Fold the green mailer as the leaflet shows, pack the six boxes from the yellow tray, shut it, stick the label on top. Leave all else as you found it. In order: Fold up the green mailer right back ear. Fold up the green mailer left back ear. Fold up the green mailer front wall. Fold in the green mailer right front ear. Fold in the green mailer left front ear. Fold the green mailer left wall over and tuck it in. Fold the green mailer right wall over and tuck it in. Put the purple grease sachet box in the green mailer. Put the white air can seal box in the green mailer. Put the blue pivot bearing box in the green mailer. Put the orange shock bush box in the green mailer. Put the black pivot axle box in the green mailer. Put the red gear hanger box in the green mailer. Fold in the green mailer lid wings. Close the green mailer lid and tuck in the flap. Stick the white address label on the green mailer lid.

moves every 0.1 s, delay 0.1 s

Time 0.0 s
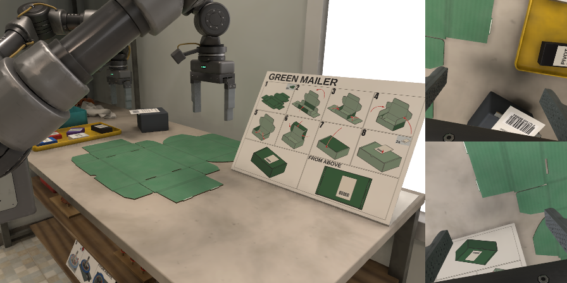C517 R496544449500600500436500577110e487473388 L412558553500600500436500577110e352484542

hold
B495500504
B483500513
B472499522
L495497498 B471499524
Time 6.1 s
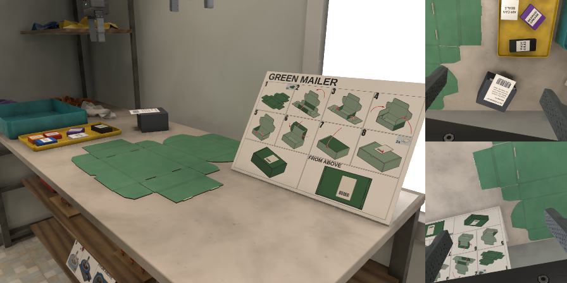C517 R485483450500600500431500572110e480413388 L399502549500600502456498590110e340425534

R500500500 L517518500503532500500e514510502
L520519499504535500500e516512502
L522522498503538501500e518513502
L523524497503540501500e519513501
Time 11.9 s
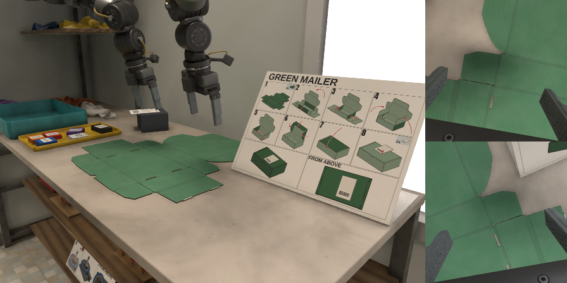C517 R492552472513597518561506421110e492456405 L443554527520597511566495425110e376458530

R499506500500492498500
hold
R499501500500499500500
hold
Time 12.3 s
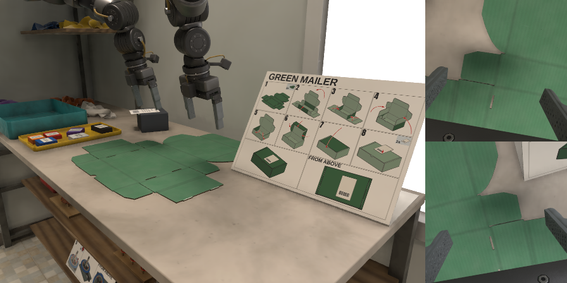C517 R492554472513597519565505425110e492457405 L443554527520597511566495425110e376458530

R500500500
hold
R500500500500500500495 L500500500500501500495
R499513499498497502500 L497513501499502502500
R498532498494494505490 L492531503496504506490
R498546497492493506500 L489546504495506509500
R498549498491492507495 L490549505494507509495
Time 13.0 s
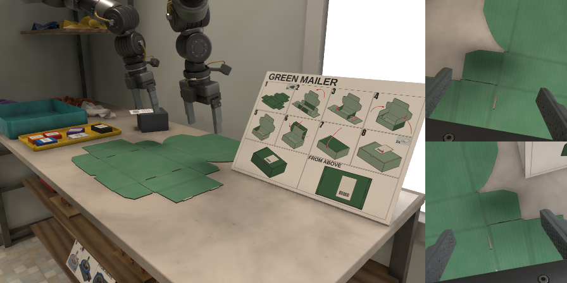C517 R491562471508599514569504428100e491465409 L441561528515599507563496423100e378464529

R498547498492492507500 L490548504494507509500
R497545497493493506500 L490545502494507508500
R497538498495495504500 L493538500496505506500e511533487
R497530500 L497530499e507530491
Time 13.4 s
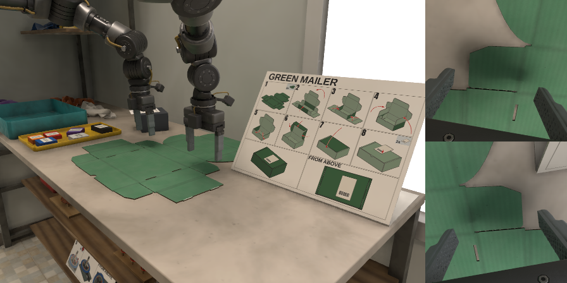C517 R490581470498600503576504435095e485478417 L437581529503600498556496417095e384478524

R496518504e493520505 L502519496
R492508508 L506508492
R493501507505500496500 L507500492504500495500
R496500504511500492500 L504500496508500489500
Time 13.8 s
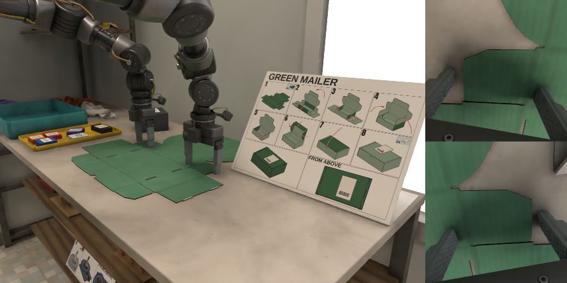C517 R488587472498600502576503436095e483483418 L438587527502600498555497417095e385483522

R497500502515501489500 L502499499511499484500
R497500502516501488500 L502499499511499483500
R498499504513506491500 L503499499508494486500
R500499506509513495500 L506498500504487491500
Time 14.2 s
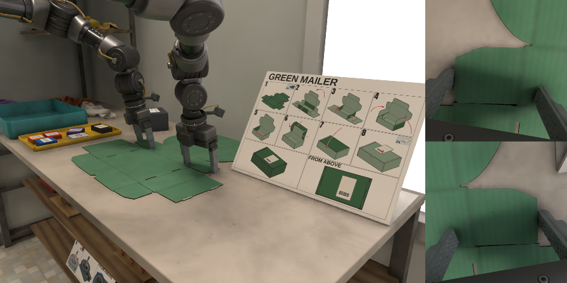C517 R488586472516596523575503434096e490483409 L439586527524596513557497418095e375482531

R501495507508514502500 L507495501497486492500
R500490504510509508500 L505490500492492491500
R492488496509505509500 L499488494491498492500
R482490485507504506500 L492489486493503494500
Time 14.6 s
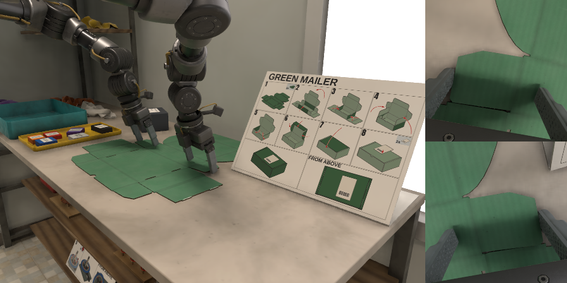C517 R489584474515594530565513425095e494483402 L440584528531594512567487427096e368483534

R474492478504504504500e511497479 L487493481495506496500
R472494475503504504500e509497482 L487494480495507497500
R472495476503504504500e509498482 L487495480495506498500
R472496476503505504500e508501483 L487495479495506498500
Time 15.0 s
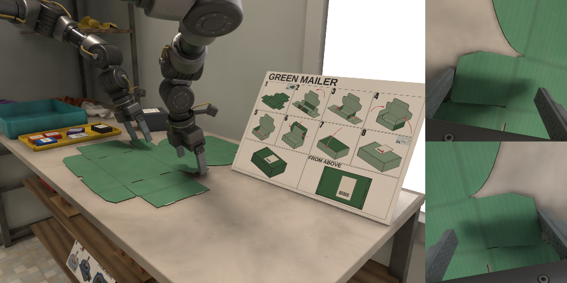C517 R480581464512593533560520422096e498483395 L435581522536593504561480423096e361482538

R471495475503505504500e507502484 L486495478495506498500
R471494475504505504500e505503485 L486495478495507498500
R471494475504505504500 L486495478495507498500
R471495476503504504500 L486495478495506498500e488496505
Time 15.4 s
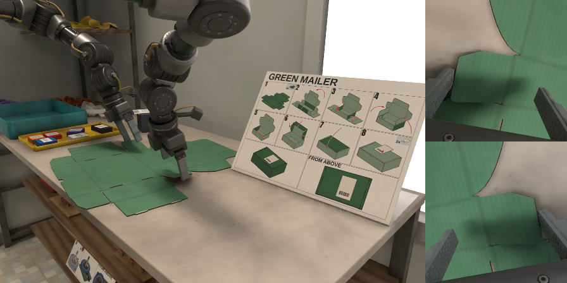C517 R468580453511592537553526419096e500484389 L428580513537593495553474419096e356481541

R478491484505502508500 L491491482491505498500e485495506
R487485495509500512500 L497485489486504497500
R494481503511499514500 L502481492483503496500
R495481506510498513476 L505481492484503496476
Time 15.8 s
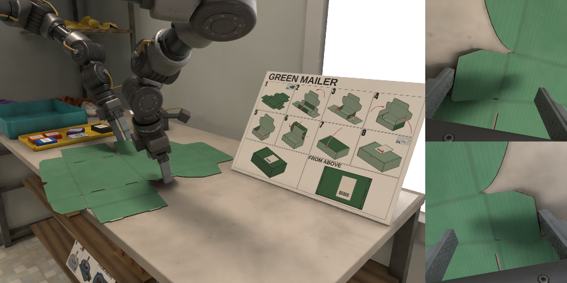C517 R462576449502590543548537421095e503485377 L426576509539590482548463420095e349480543

R494482512505497510500 L507484488489503500500
R489484519498497506460 L511485482496503505460
R484492527493497502473 L517492475501503508468
R480503532491498500474 L520503469504502508468
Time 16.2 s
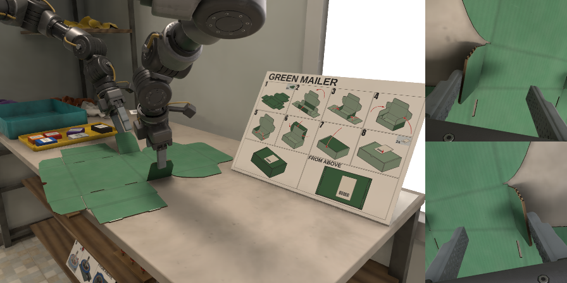C517 R459569454490588546546545424055e502481381 L429569503536588470546455423061e355477542

R481515532492499499500e480500557 L520516468504501506500
R481525530495499499500 L519526469503501504500
R486529522 L514529477
R490527514 L509527485
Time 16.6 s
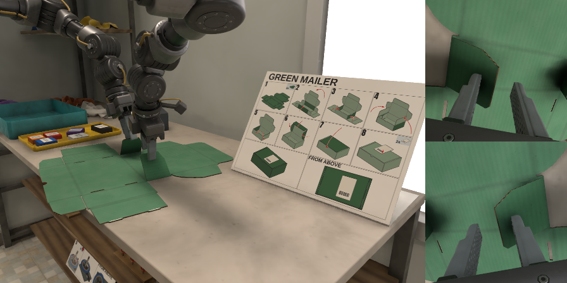C517 R451576467490592537548537421036e495485400 L437576491528592474548463420036e370482533

R496517507 L504517493
L501507497
hold
R499501500
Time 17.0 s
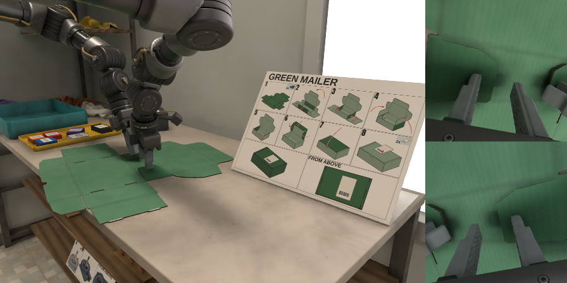C517 R450582470490592537548537421036e493489402 L438582488529592474548463420036e372486532

hold
R497500498 L494500497500498501500e500496501
R489499492498500500500 L476497488500492505500
R480497485497500500500 L462494481499486508507
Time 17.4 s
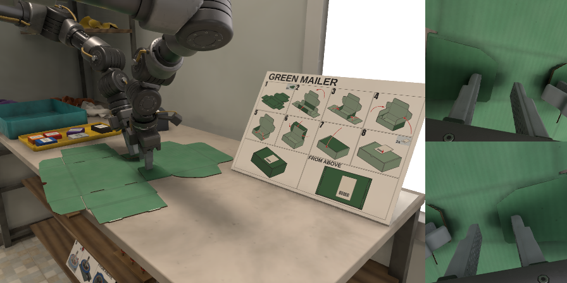C517 R449582469490592537548537421036e493489402 L437582488528593475550463421036e371485532

R475496482496499499500 L464494481499483507500
R478496484497500499500 L475496486499481504513
R487498490498500499500 L481498487499480503500
R495500497497500500520 L483498488499480503507
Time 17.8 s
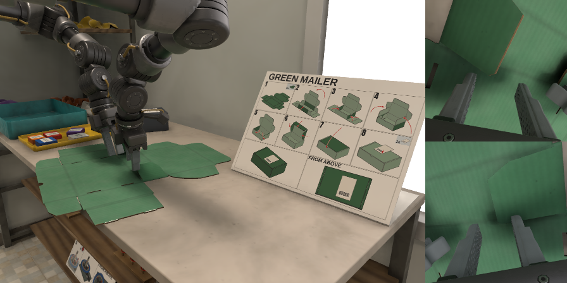C517 R440580463491594533549533419036e491488406 L424580481526594480570467437049e368485534

R496502504492499498500e488490523 L484498488498481503500
R493502507488499496540e477487537 L483497489498480502507
R490502509485499495537 L482497490499480502500
R491502509484500495540 L481497489499480503507e510499494
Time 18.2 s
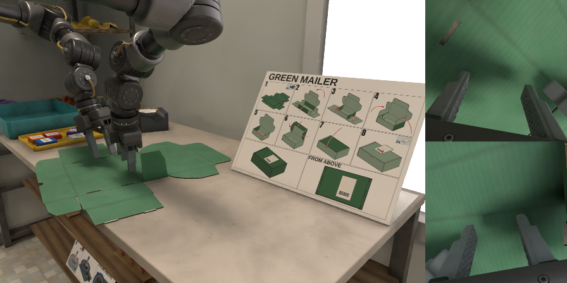C517 R438581464494597522551522417062e484484417 L417579476527595485586469459063e368487534

R493502507484500495529 L483498488499481503500e512498494
R495504505487500496516 L484497487499481503507e514498492
R496510504492500497500 L483497488499480503500e515499491
R496514503496500499500 L482497488499480502507e517499489
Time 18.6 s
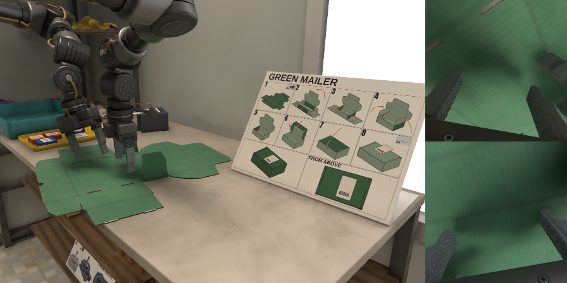C517 R435583467499600502551502414099e473484429 L410578472527596491595472484077e373486531

R498513501 L482498488499480502500e520498488
R499509500 L482498488499480503507
R500507499 L482498488499480503500
R501508499 L483497488498480503507
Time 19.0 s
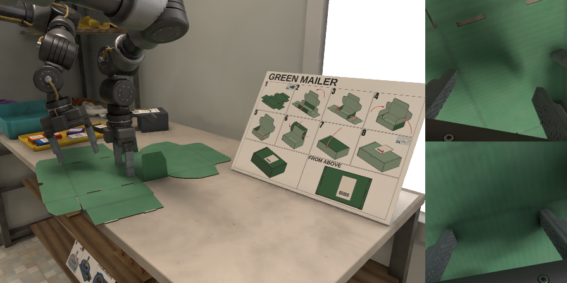C517 R435587468500600500551500414099e471486430 L402577467525597497596475512091e382485525

L482498489498480503500
L483498489499480503507
L483498488499480503500
L485498490499482503500e530486467
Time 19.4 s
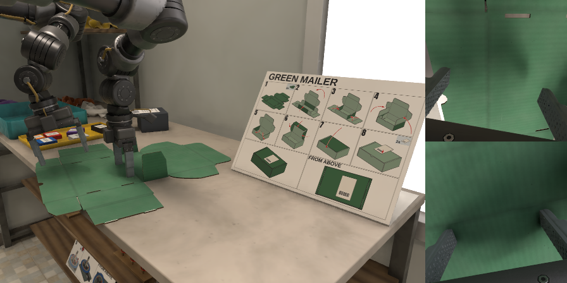C517 R435587468500600500551500414099e471486430 L394576461522598503589479542105e392484514

L491499495499489502500
hold
L500500501
hold
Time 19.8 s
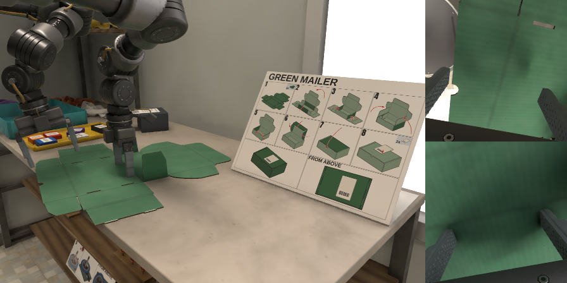C517 R435587468500600500551500414099e471486430 L391575460520598504584481550105e397481509

hold
L499509498
L496521496
L496529497500499500500
